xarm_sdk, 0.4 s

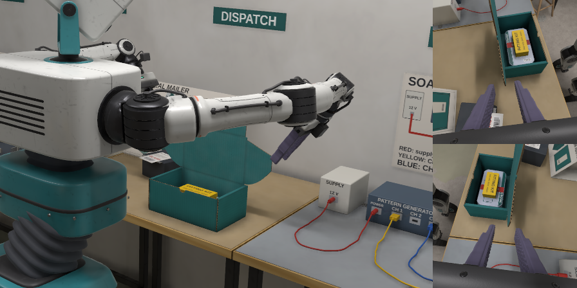R 607 -229 1011, 0 57 -82, 100 -1 -1, 40. L 616 218 1018, 0 -57 -82, -100 1 0, 40. Base. Camera -791 -974 1495, 79 54 -28, 58 -82 5
right.set_servo_cartesian([606.9, -229.4, 1010.9, -179.6, -35.0, 89.0])
right.set_gripper_position(265)
left.set_servo_cartesian([615.7, 217.9, 1017.7, 179.9, -35.0, -90.3])
left.set_gripper_position(265)
base.move(0.0, 0.0, 0.0)

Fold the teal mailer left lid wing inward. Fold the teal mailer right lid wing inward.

right.set_servo_cartesian([615.0, -223.5, 1018.9, -179.9, -34.9, 89.5])
left.set_servo_cartesian([615.6, 217.8, 1018.2, 180.0, -34.9, -90.2])
